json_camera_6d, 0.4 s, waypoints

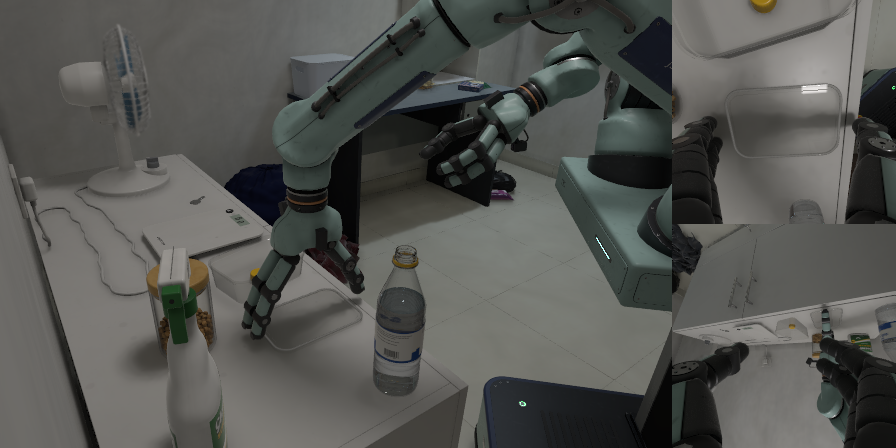R 195 -118 926, -81 57 13, 17 44 -88, 92, tips 0 -58 176, 15 56 178, -15 56 178. L -46 130 806, -2 90 44, 83 -23 51, 152, tips 0 100 172, 15 -97 175, -15 -97 176. Camera 510, 1 -89 -45
{"right": {"position": [0.195, -0.118, 0.926], "rotation": [0.557, 0.694, 0.455, 0.166, 0.444, -0.880], "gripper": 0.092, "thumb": [0.000, -0.058, 0.176], "index": [0.015, 0.056, 0.178], "middle": [-0.015, 0.056, 0.178]}, "left": {"position": [-0.046, 0.130, 0.806], "rotation": [-0.562, -0.379, 0.736, 0.827, -0.234, 0.511], "gripper": 0.152, "thumb": [0.000, 0.100, 0.172], "index": [0.015, -0.097, 0.175], "middle": [-0.015, -0.097, 0.176]}}

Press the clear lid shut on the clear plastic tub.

{"right": {"position": [0.195, -0.117, 0.926], "rotation": [0.557, 0.694, 0.455, 0.166, 0.444, -0.880], "gripper": 0.092, "thumb": [0.000, -0.057, 0.176], "index": [0.015, 0.056, 0.178], "middle": [-0.015, 0.056, 0.178]}, "left": {"position": [-0.047, 0.139, 0.811], "rotation": [-0.563, -0.375, 0.736, 0.826, -0.246, 0.507], "gripper": 0.152, "thumb": [0.000, 0.102, 0.171], "index": [0.015, -0.097, 0.176], "middle": [-0.015, -0.097, 0.175]}}
